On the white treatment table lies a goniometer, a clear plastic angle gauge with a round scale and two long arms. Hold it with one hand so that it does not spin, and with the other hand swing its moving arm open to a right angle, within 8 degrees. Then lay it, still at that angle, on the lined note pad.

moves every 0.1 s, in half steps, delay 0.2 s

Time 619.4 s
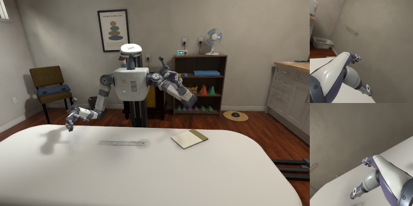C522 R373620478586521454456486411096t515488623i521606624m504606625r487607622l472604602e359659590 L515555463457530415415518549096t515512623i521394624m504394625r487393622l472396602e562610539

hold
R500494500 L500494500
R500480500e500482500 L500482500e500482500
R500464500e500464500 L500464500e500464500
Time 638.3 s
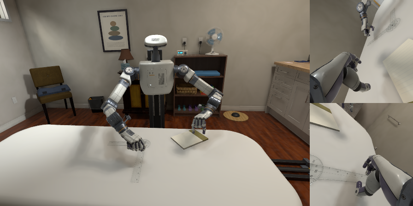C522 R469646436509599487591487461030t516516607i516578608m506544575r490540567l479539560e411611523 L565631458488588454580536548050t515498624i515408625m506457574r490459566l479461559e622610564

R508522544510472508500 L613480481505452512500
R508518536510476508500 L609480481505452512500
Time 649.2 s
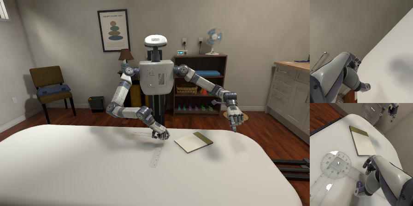C522 R503655475500600500597500476029t516516607i516577608m506543575r490540566l479539559e417621528 L609624451503590456526542587050t515498624i515408625m506457574r490459566l479461559e628605572

R502516502
R504534502500502500500
R502538502
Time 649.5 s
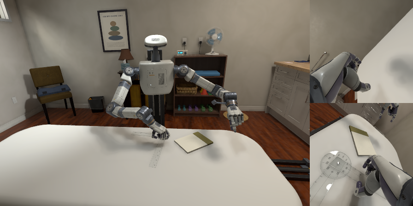C522 R504655475500600500597500476029t516516607i516577608m506543575r490540566l479539559e417621528 L609624451503590456526542587050t515498624i515408625m506457574r490459566l479461559e628605572

R502532502
R500520500
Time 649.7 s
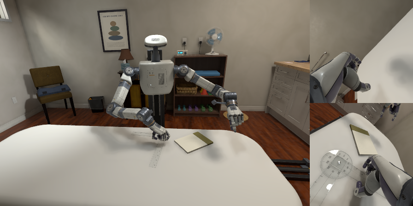C522 R504658475500600500597500476029t516516607i516577608m506543575r490540566l479539559e418622529 L609624451503590456526542587050t515498624i515408625m506457574r490459566l479461559e628605572

R500510500
hold
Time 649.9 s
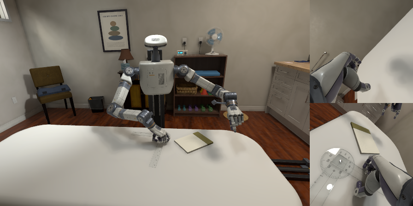C522 R504662475500600500597500476029t516516607i516577608m506543575r490540566l479539559e418624530 L609624451503590456526542587050t515498624i515408625m506457574r490459566l479461559e628605572

Rt500502499i500495500
R500504500t500504499
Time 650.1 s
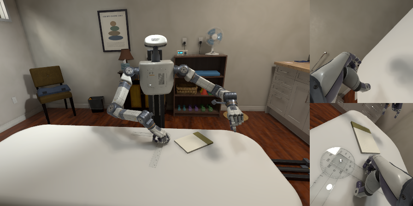C522 R504662475500600500597500475029t516516607i516577608m506543575r490540566l479539559e418624530 L609624451503590456526542587050t515498624i515408625m506457574r490459566l479461559e628605572

Rt501506499
R498502500i501495500
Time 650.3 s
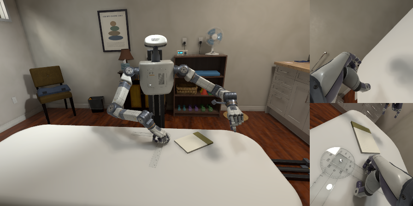C522 R504662475500600500597500475027t516517607i516576608m506543575r490540566l479539559e418624530 L609624451503590456526542587050t515498624i515408625m506457574r490459566l479461559e628605572

Rt501503500i501495500
Rt500502500i500495500
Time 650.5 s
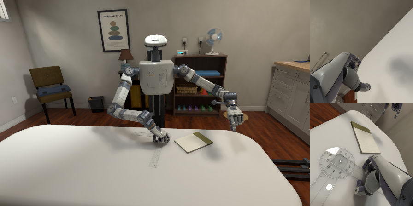C522 R504662475500600500597500476023t516520606i516574608m506543575r490540566l479539559e418624530 L609624451503590456526542587050t515498624i515408625m506457574r490459566l479461559e628605572

Rt499499500i500498499m500500499
Rt500502499i501496498m500500497r500500497l500501498
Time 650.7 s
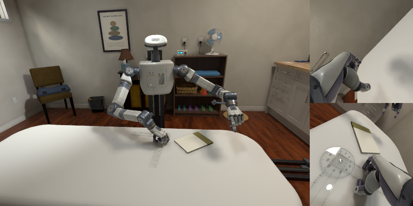C522 R504662475500600500597500476021t517521606i517572608m506543575r490540566l479539559e418624530 L609624451503590456526542587050t515498624i515408625m506457574r490459566l479461559e628605572

Rt500504499i501495498l500500497
R500502500m500500497r500500497
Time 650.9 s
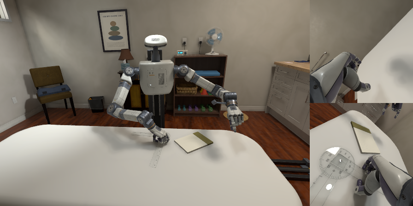C522 R504662475500600500597500476021t516520606i517571607m506543574r490540566l479539559e418624530 L609624451503590456526542587050t515498624i515408625m506457574r490459566l479461559e628605572

Rm500500497r500500497l500500498
Rm500500497r500500497l501501498
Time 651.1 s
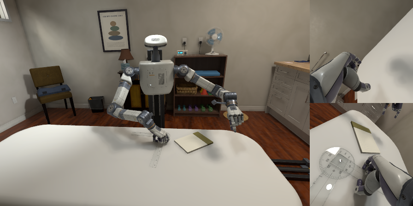C522 R504662475500600500597500476020t517521606i517571607m506543572r490540564l479539557e418624530 L609624451503590456526542587050t515498624i515408625m506457574r490459566l479461559e628605572

Rm500500497l501501498
Rm500500497r500501498l500501498
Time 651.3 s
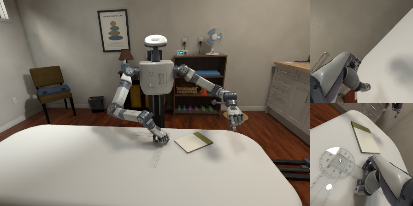C522 R504662475500600500597500476020t517521606i517571607m506543570r490540562l479539556e418624530 L609624451503590456526542587050t515498624i515408625m506457574r490459566l479461559e628605572

R500500500
R500496500
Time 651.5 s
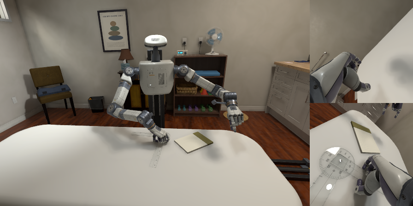C522 R504662475500600500597500476020t517522606i517571607m506543568r490540561l479540555e418624530 L609624451503590456526542587050t515498624i515408625m506457574r490459566l479461559e628605572

R500492500m500501499r500501498
R502482500
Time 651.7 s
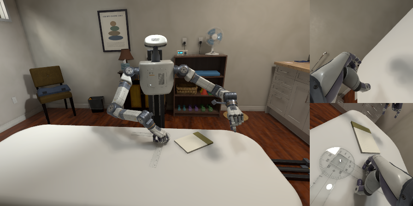C522 R504662475500600500597500476020t517522606i517571607m506544567r490541560l478540554e418624530 L609624451503590456526542587050t515498624i515408625m506457574r490459566l479461559e628605572

R502470500
R500454498
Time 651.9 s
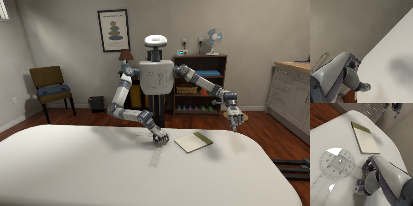C522 R504661475500600500597500476020t517522606i517571607m506544566r490542559l478540554e418624530 L609624451503590456526542587050t515498624i515408625m506457574r490459566l479461559e628605572

R500440498
R500434500
